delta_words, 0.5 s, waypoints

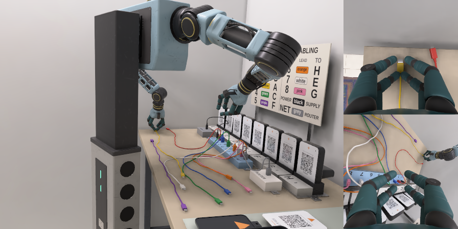R 226 192 1196, -41 71 57, -40 -71 58, 14, tips 19 -16 131, 19 15 131, -19 16 131, -19 -16 131. L -82 380 1664, -10 91 41, 97 0 23, 14, tips 18 15 131, 19 -15 131, -19 -9 128, -19 7 128. Base. Camera 407, 1 18 98, 100 -3 0

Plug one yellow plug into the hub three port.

R right 0 tipaway 0 open 1t500500500i500500500r500500500 L right 2 down 1 near 6 close 1t500500500i500500500m500514492r500485492 B500500500
